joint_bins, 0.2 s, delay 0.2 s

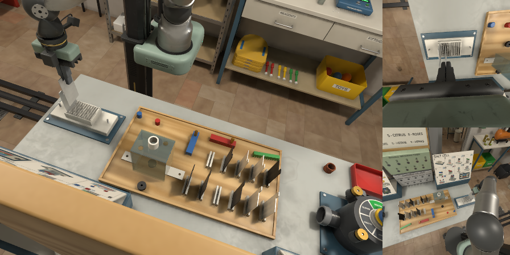R joints 66 37 -67 105 42 64 121, -155 -454 190, 3 -7 -100, 100 2 3, 1. Torso joints 576. Base. Camera 296 -895 757, -7 59 -81, 95 28 13

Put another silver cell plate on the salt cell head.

130 130 130 129 131 125 127 0 128 128 128 128
